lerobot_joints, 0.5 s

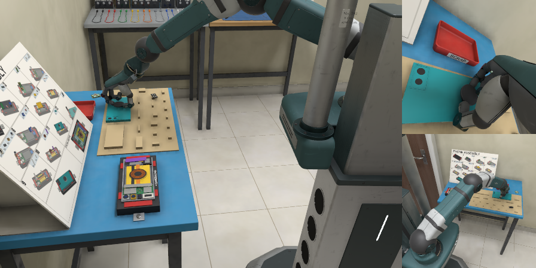R joints -69 60 66 17 0, 312 689 9, 0 0 -100, 36 93 0, 20, tips 17 21 106, 17 69 107, 6 44 73. Torso joints 600. Base. Camera -711 440 542, 85 -2 -53, -1 -100 3
{"j1.pos": -68.7, "j2.pos": 60.2, "j3.pos": 66.4, "j4.pos": 16.5, "j5.pos": 0.0, "grip.pos": 21, "thumb_x.pos": 16.5, "thumb_y.pos": 20.8, "thumb_z.pos": 106.2, "index_x.pos": 17.1, "index_y.pos": 68.6, "index_z.pos": 107.2, "middle_x.pos": 6.2, "middle_y.pos": 43.6, "middle_z.pos": 73.2, "t1.pos": 599.6, "forward.pos": 0.0, "left.pos": 0.0, "turn_left.pos": 0.0}

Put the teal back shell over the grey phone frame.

{"j1.pos": -68.7, "j2.pos": 60.2, "j3.pos": 66.4, "j4.pos": 16.5, "j5.pos": 0.0, "grip.pos": 4, "thumb_x.pos": 17.5, "thumb_y.pos": 26.7, "thumb_z.pos": 105.3, "index_x.pos": 18.3, "index_y.pos": 61.1, "index_z.pos": 105.2, "middle_x.pos": 6.2, "middle_y.pos": 43.7, "middle_z.pos": 67.1, "t1.pos": 599.6, "forward.pos": 0.0, "left.pos": 0.0, "turn_left.pos": 0.0}
